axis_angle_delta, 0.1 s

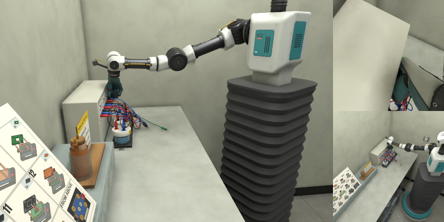R 556 -560 145, 43 28 -86, -57 -66 -49, 4, tips 12 33 105, 18 60 107, 7 45 62, -10 44 56, -22 42 51. Base. Camera 1038 606 512, -56 -76 -33, -80 59 0

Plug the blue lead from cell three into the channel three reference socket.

position: -0.5 -0.1 1.1; rotation: 0.59 -0.62 0.52 0.1; gripper: 0.7; thumb: 0.1 -0.2 0.0; index: 0.0 0.2 0.0; middle: 0.0 -0.1 0.2; ring: 0.0 -0.1 0.1; little: 0.0 -0.1 0.2
base: 0.0 0.0 0.0
